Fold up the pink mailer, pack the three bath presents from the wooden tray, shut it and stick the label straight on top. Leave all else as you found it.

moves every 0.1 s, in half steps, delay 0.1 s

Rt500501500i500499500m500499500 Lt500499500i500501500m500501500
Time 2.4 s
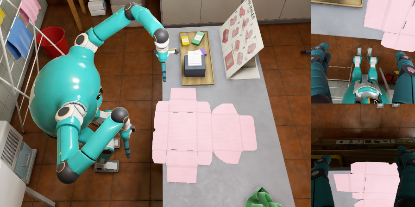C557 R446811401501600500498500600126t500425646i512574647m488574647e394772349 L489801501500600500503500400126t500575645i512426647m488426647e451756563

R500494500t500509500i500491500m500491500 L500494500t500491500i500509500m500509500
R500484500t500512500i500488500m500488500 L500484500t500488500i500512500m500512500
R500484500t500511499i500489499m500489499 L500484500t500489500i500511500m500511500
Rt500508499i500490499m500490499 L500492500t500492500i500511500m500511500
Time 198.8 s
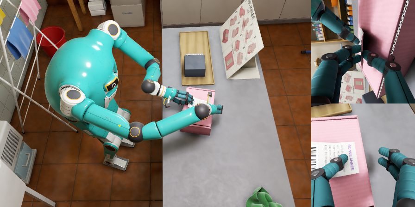C557 R548821445532577555593486465060t500461646i512538647m488538647e457786396 L522820457590541482460591508000t500505645i512490646m488491646e471831532

R500520500
R500524500
R502522500
hold
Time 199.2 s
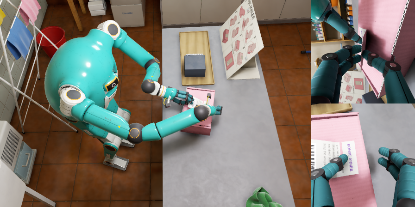C557 R548822445532576556593487464059t500461645i512538647m488538647e457787397 L522819457590541482460591508000t500506645i512491645m488491647e471831532

R502522499 Li500500501m500504498
hold
Lt500497499m500503499
Rt500499501 L500498500t500499500i500500499m500501500
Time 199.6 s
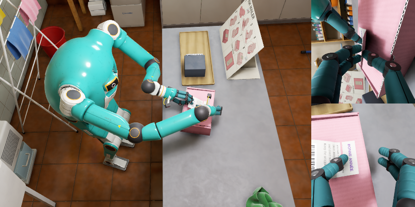C557 R548823445532576557593488464059t500461645i512538647m488538647e457787397 L522820457590541482460591508000t500506645i512490646m488491646e471832532

Lt500501500m500499500
Lt500502500i500498499m500498500
Lt500503500i500496500m500496500
Lt500504499i500495500m500495500
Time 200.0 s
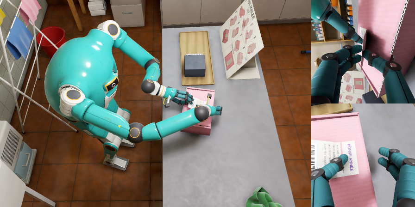C557 R548823445532576557593488464059t500461645i512538647m488538647e457787397 L522819457590541482460591508001t500508646i512490645m488490647e471832532

Rt500498502 Lt500510499i500494501m500495500
Lt500510499i500497501
Lt500508499
hold
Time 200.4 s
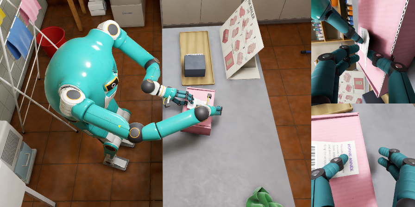C557 R548822445532576557593488464059t500461646i512538647m488538647e457787397 L522819457590541482460591508017t500519645i512484646m488485647e471831532

R502522500 L500500500
L489500503
L476502506t500498500
L466500506t500496500
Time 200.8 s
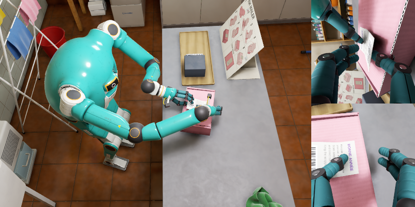C557 R548822445531576557593489464062t500458646i512538647m488538647e457787397 L520820457590540483460591508022t500523646i512484646m488484647e470832532

Rt500501500 L461498507t500494499
Rt500505500 L459498506t500494499
Rt500509500 L462498505t500493498
Rt500513500 L470498503
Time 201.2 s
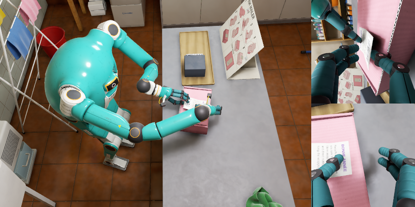C557 R547822445530576557593490465070t500451646i512538647m488538647e457787397 L514820459590540483461592508019t500521647i512484646m488484647e468834533

Rt500515500 Lt500494497
Rt500514499 Lt500494497
Rt500512499
Rt500513499 Le510492500
